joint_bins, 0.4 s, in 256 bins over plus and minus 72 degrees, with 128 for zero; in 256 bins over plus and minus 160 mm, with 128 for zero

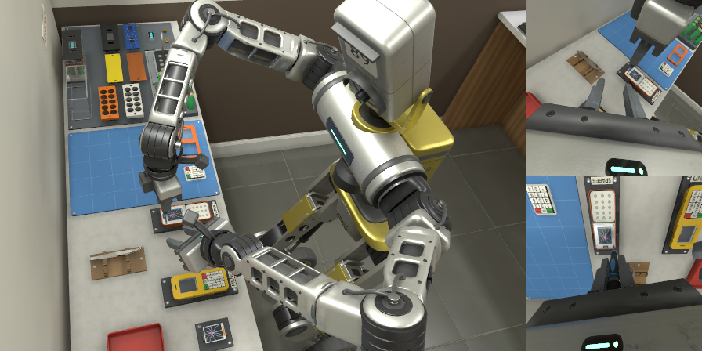R joints 111 20 -116 89 -68 73 54, 470 -73 107, -1 0 -100, -12 99 0, 16. L joints 120 41 -132 118 -92 13 -163, 461 42 139, 37 -67 -64, -88 -48 0, 34. Torso joints 348. Base. Camera 572 534 1006, -30 -54 -78, -93 34 12

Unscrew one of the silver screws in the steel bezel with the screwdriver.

122 130 137 128 121 134 42 1 128 128 128 128 128 128 128 79 128 128 128 128
